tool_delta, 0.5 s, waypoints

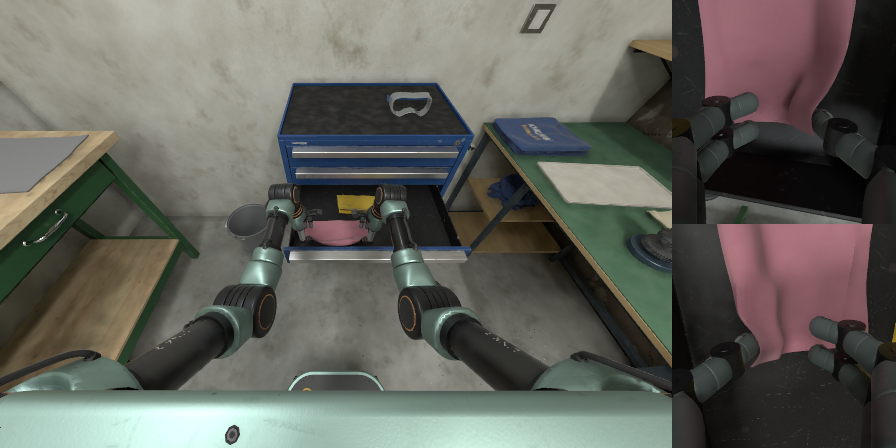R 108 676 494, -20 96 17, 2 -17 99, 36, tips 0 -27 145, 12 26 146, -12 26 146. L -106 676 496, 17 97 17, 2 17 -99, 36, tips 0 27 145, 12 -26 146, -12 -26 146. Base. Head 0 52. Camera 1385, 0 79 62, 100 0 0

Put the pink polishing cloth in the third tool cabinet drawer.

R507506470500500500501t500500500i500500500m500500500 L505495471500500500501t500500500i500499500m500500500 B500500500
